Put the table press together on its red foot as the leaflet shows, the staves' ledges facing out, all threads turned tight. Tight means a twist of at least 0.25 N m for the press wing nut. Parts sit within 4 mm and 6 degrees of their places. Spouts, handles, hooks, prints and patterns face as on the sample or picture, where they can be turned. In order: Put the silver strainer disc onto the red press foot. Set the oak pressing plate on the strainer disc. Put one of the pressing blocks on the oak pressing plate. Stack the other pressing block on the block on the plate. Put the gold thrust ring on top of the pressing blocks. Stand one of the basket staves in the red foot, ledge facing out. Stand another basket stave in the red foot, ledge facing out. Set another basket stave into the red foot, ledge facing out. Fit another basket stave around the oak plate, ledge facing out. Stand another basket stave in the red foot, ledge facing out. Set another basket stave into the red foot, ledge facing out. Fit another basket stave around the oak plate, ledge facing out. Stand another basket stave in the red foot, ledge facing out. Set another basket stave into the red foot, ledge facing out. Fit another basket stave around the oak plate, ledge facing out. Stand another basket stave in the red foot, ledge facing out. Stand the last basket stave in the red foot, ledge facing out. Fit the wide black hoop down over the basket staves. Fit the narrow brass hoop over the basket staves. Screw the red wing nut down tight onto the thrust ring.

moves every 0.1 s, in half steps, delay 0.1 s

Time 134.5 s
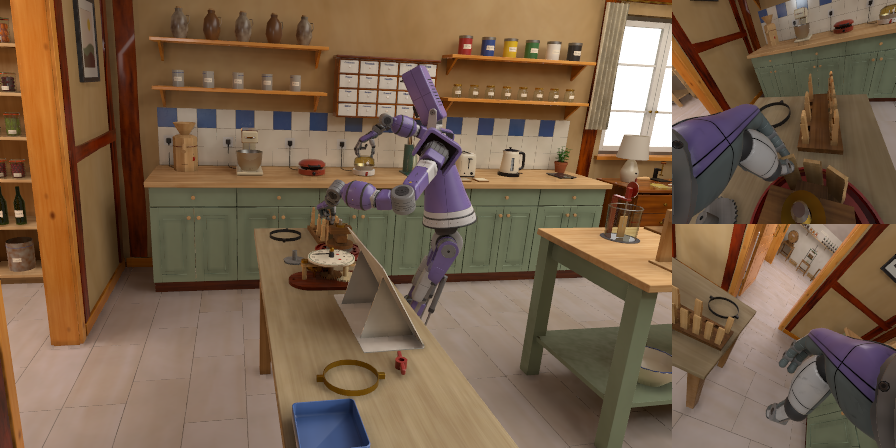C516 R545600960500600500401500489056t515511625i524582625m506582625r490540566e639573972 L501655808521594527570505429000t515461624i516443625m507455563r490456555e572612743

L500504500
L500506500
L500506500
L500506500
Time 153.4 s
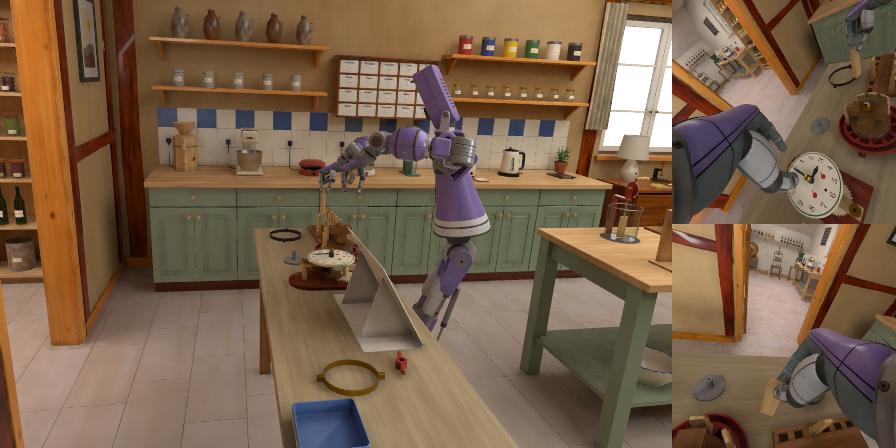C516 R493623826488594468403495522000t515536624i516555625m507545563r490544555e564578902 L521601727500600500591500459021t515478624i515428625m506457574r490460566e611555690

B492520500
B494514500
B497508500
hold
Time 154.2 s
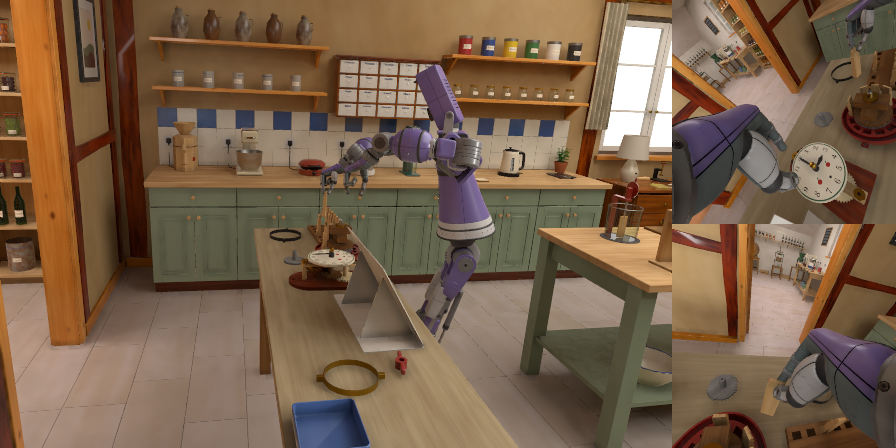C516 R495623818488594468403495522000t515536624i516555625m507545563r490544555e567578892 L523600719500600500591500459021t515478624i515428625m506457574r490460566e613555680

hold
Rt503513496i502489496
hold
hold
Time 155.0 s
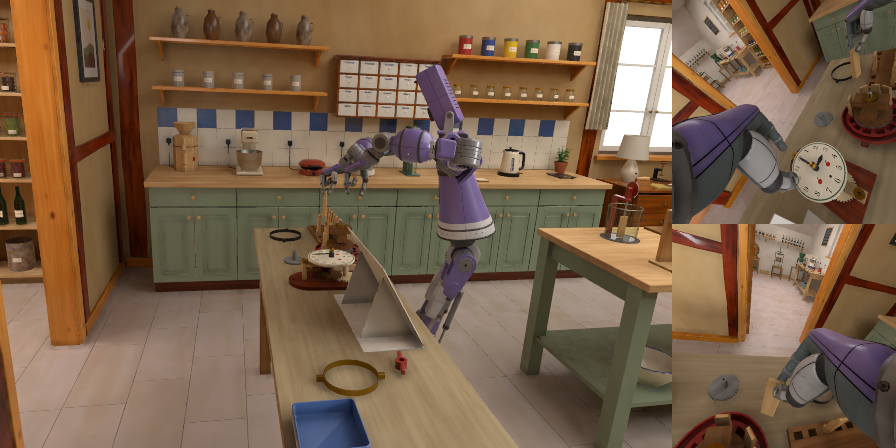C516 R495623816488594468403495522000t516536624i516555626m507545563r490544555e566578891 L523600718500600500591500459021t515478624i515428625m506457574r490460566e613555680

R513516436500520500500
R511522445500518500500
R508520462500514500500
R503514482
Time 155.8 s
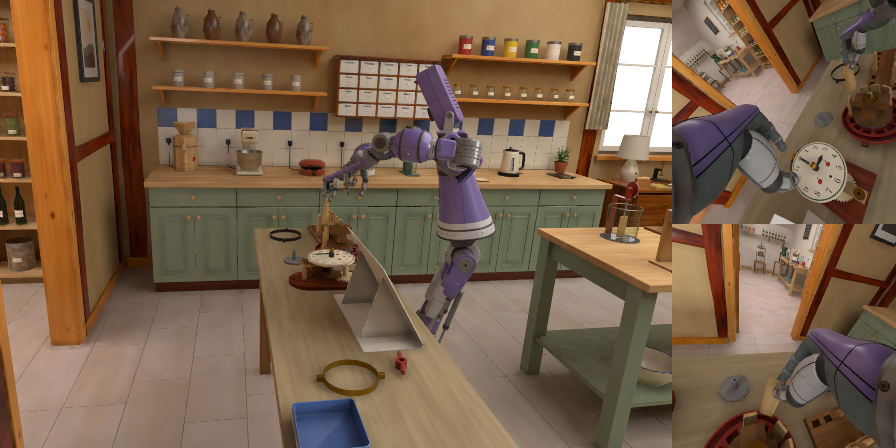C516 R497628803484594470407495535000t516536624i516555626m507545563r490544555e560581878 L523600718500600500591500459021t515478624i515428625m506457574r490460566e613555680

R501528510497502497500e504508507
R500556508e505526505
R499576504e506540498
R500590500e504548493
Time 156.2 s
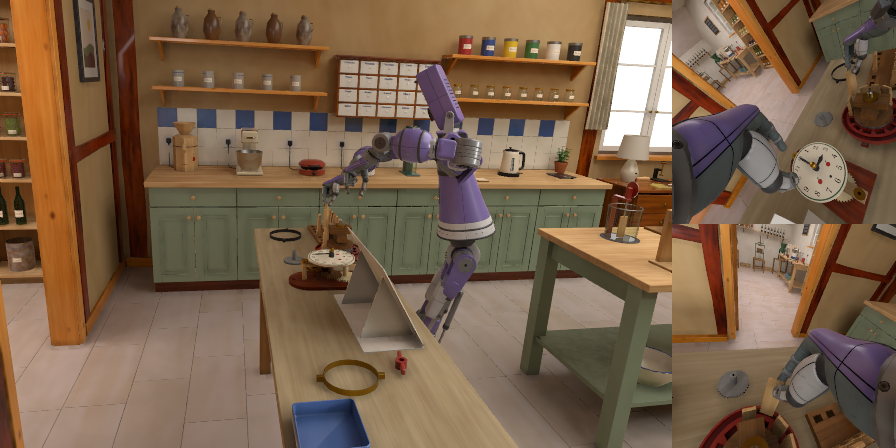C516 R497636804485594469407497536000t516536624i516555626m507545563r490544555e561584878 L523600718500600500591500459021t515478624i515428625m506457574r490460566e613555680

R500584500e506546492
R502568499e506536492
R500546500
R500524500
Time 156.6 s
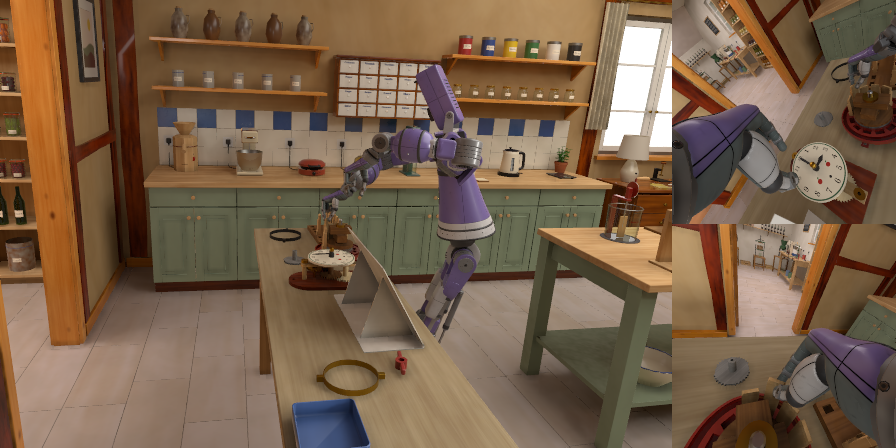C516 R497652804485594469407497536000t516536624i516555626m507545563r490544555e562593877 L523600718500600500591500459021t515478624i515428625m506457574r490460566e613555680

hold
hold
hold
hold
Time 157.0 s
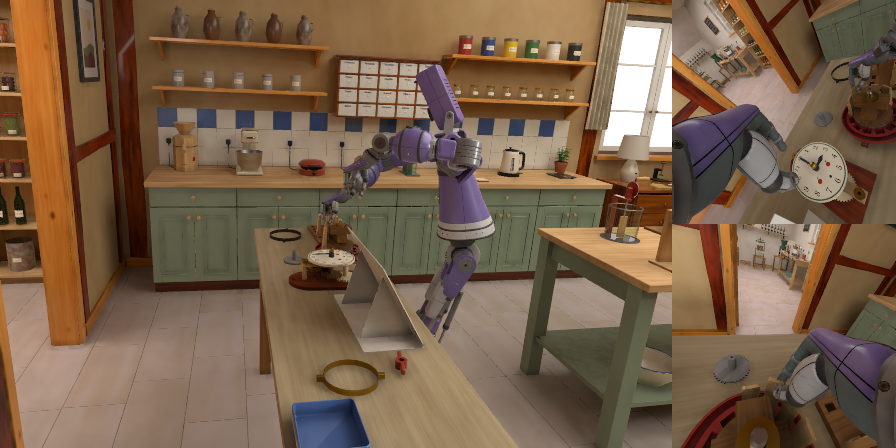C516 R497654804485594469407497536000t516536624i516555626m507545563r490544555e562595876 L523600718500600500591500459021t515478624i515428625m506457574r490460566e613555680

hold
R500502500
R500504500
R500506500
R500504500
R500504500
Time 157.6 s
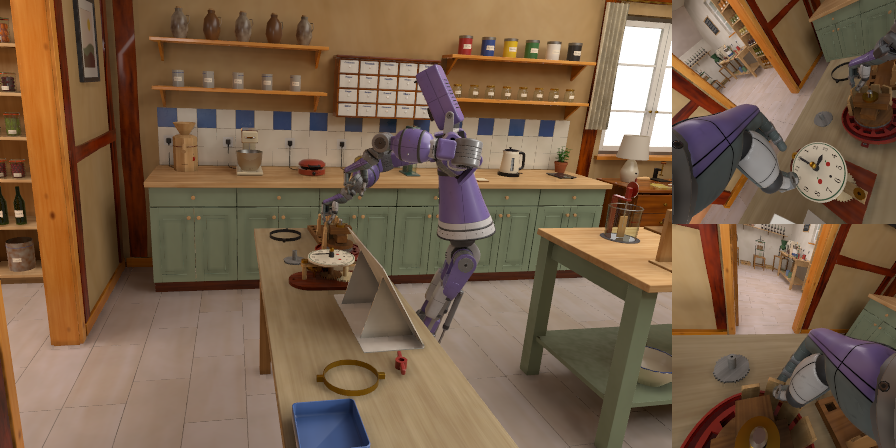C516 R497654804485594469407497536000t516536624i516555626m507545563r490544555e563595876 L523600718500600500591500459021t515478624i515428625m506457574r490460566e613555680

R500504500
R500506500
R500506500
R500506500
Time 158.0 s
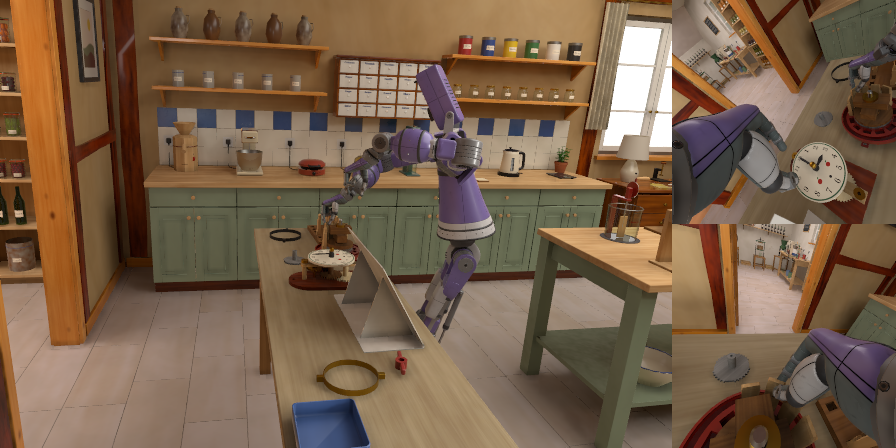C516 R497655805485594469407497536000t516536624i516555626m507545563r490544555e563596876 L523600718500600500591500459021t515478624i515428625m506457574r490460566e613555680

R500506500
R500506500
R500508500
R500512500
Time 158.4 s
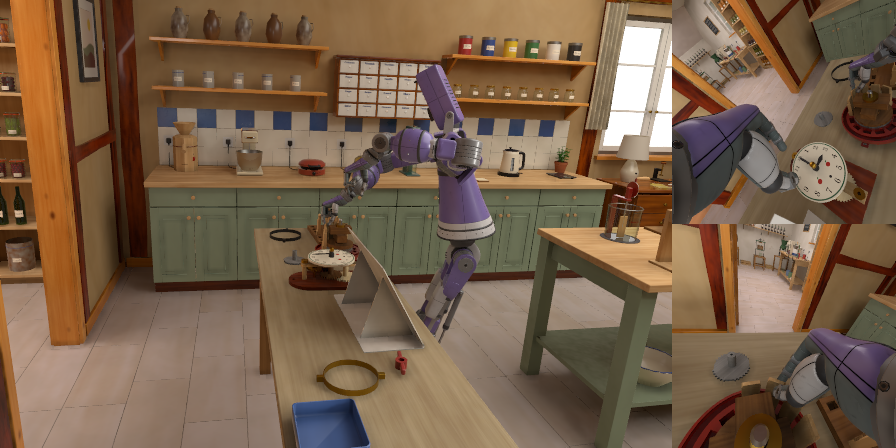C516 R497657804485594469407497536000t516536624i516555626m507545563r490544555e563596876 L523600718500600500591500459021t515478624i515428625m506457574r490460566e613555680

R500512500
R500506500
hold
hold
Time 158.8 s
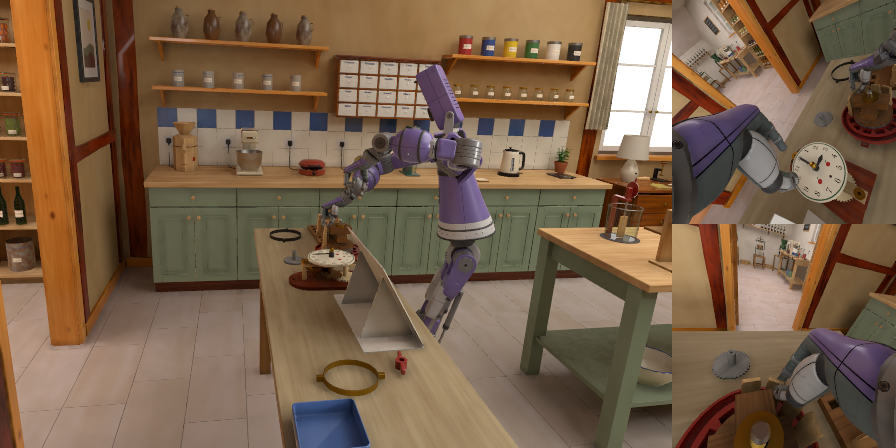C516 R497659804485594469407497536000t516536624i517555626m507545563r490544555e563597875 L523600718500600500591500459021t515478624i515428625m506457574r490460566e613555680

R500500500t501506498i501494498
R500498500t499500500i500499500
Rt500499500i500501500
R498498501t500499500i500502500
R498498501t501498500i500502500
R498494501t501497500i500503500
R500484500t500494500i499507500m500499504r500498504
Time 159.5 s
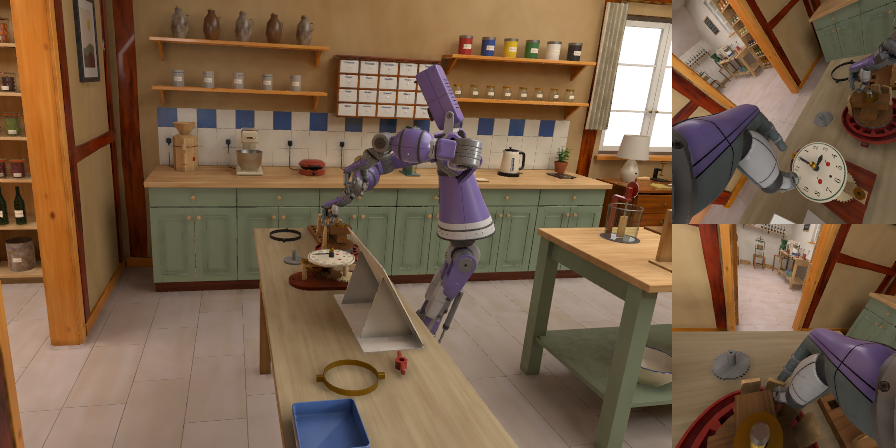C516 R497658805485594469407497536003t516534624i516558626m507545563r490544555e563597875 L523600718500600500591500459021t515478624i515428625m506457574r490460566e613555680

R502472501502498499500t500496500r500499505
R508466512508494498500t499498500m500499508r500499505
R516466527513488494500m500500505r500499506e499460525
R524472541519480495500m500501504e502456535
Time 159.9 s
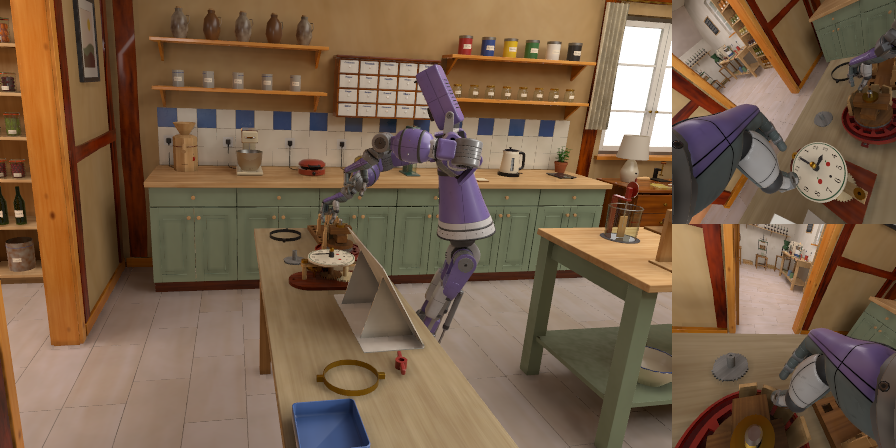C516 R498653806486595471406497534009t515529624i516564626m507544569r490542560e563595877 L523600718500600500591500459021t515478624i515428625m506457574r490460566e613555680

R528480548525476493500m500500502r500499504
R529490552527476494500m500500502r500499503
R525494553526476497500
R523504554526476497500m500500502
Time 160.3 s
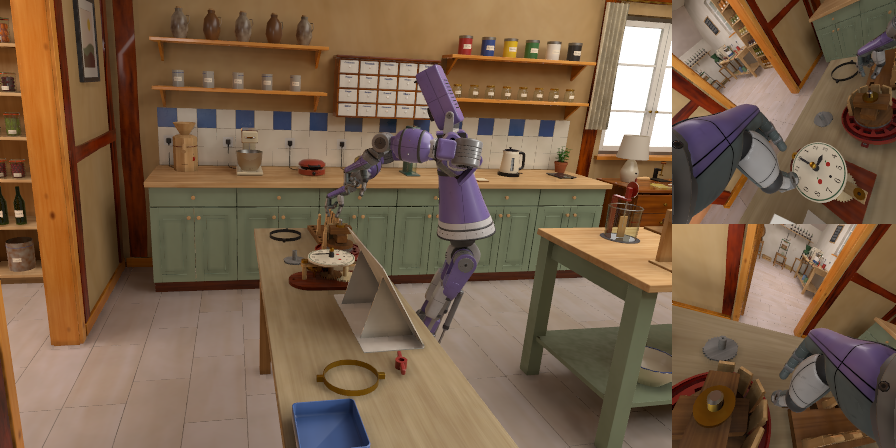C516 R504649817493599487402496517010t515529624i516565626m507544572r490541566e564586885 L523600718500600500591500459021t515478624i515428625m506457574r490460566e613555680

R522506554529476498500e513472530
R520508555529476498500
R518508555527476501500m499500501
R517512553527476501500
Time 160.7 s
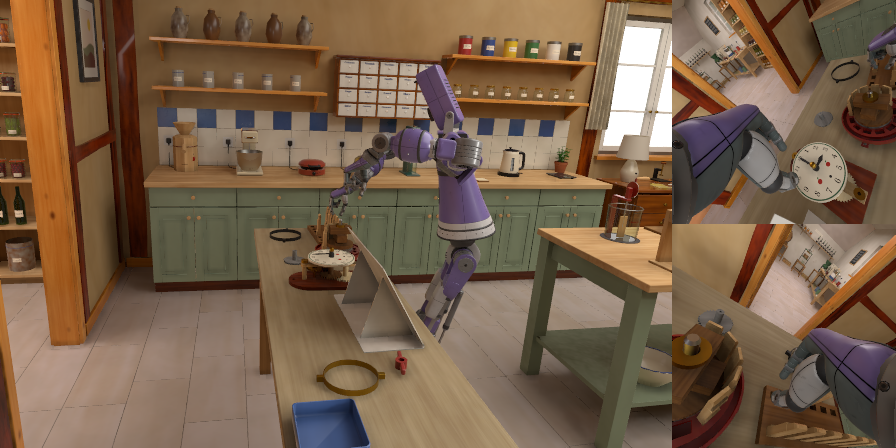C516 R509650829495600506400495498010t515529625i516565626m507544573r490540566e567581892 L523600718500600500591500459021t515478624i515428625m506457574r490460566e613555680

R515514554528476503500
R510518551528476504500
R507522548527478507500e514492519
R506532536520482505500e507502510
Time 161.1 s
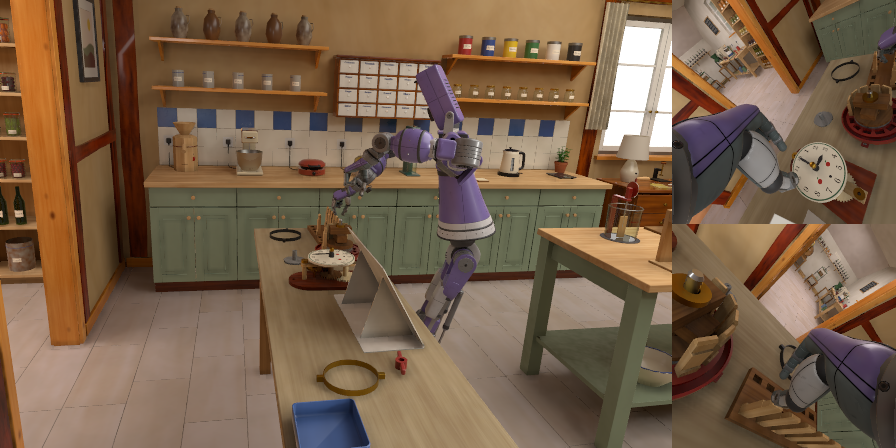C516 R511653841490596524402495480010t515529624i516565626m506544574r490540566e570579897 L523600718500600500591500459021t515478624i515428625m506457574r490460566e613555680

R504540522514488504500e503514503
R503546510507494502500
R499536502
R500526500
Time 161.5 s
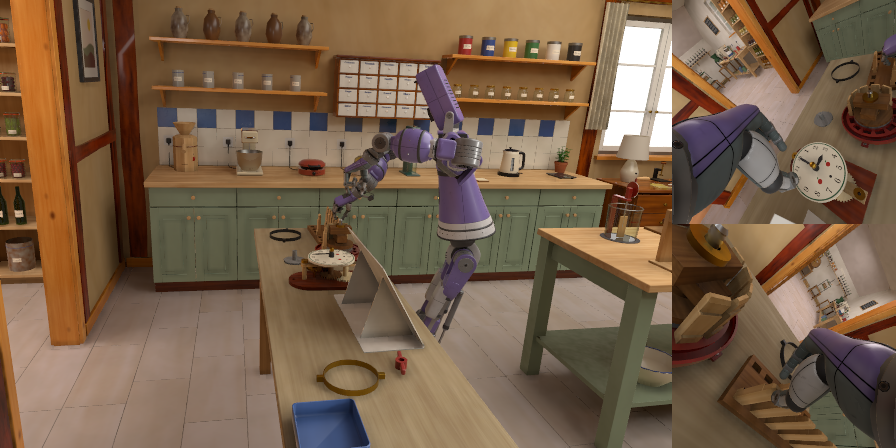C516 R512661845485594532404494472010t515529625i516565626m506544574r490540566e571582898 L523600718500600500591500459021t515478624i515428625m506457574r490460566e613555680

hold
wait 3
R502500501
R505500503500502500500
hold
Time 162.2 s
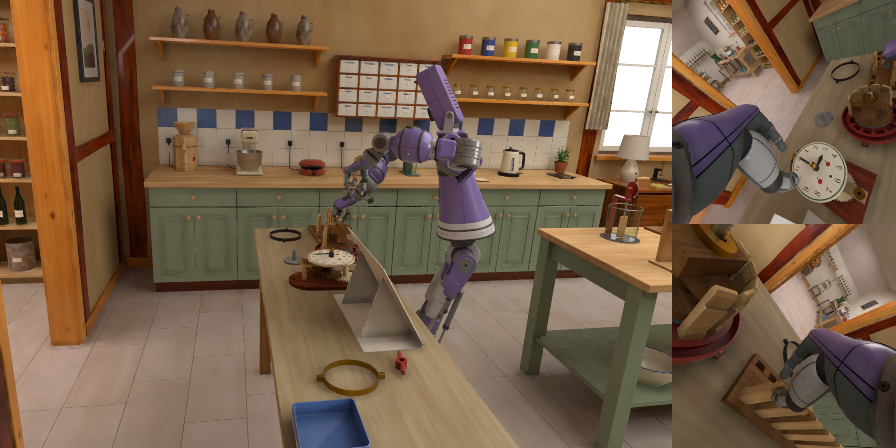C516 R512663845485594531404494472010t515529624i516565626m506544574r490540566e571584898 L523600718500600500591500459021t515478624i515428625m506457574r490460566e613555680

hold
hold
Rt500505500i500493500
hold
Rt500505500i500493500
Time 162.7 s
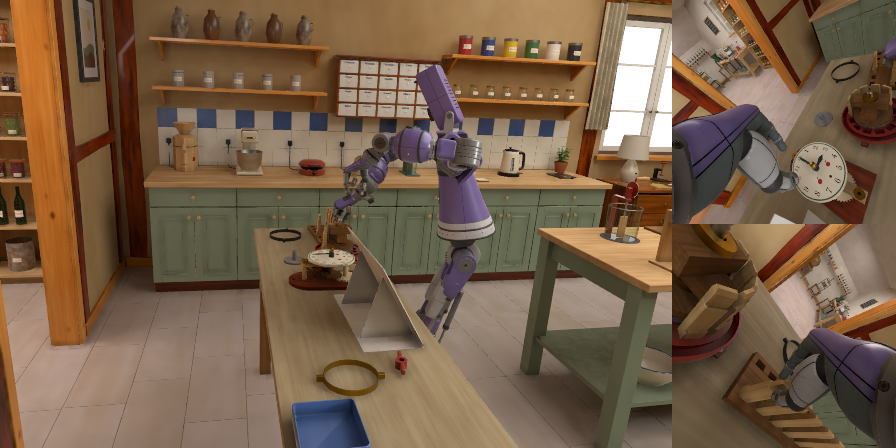C516 R513663846485594532404494473006t515531625i516562626m506544574r490540566e572584898 L523600718500600500591500459021t515478624i515428625m506457574r490460566e613555680

Rt500505500i501493500
Rt500505500i501493500
Rt500503500
Rt500505498i501493497r500500499
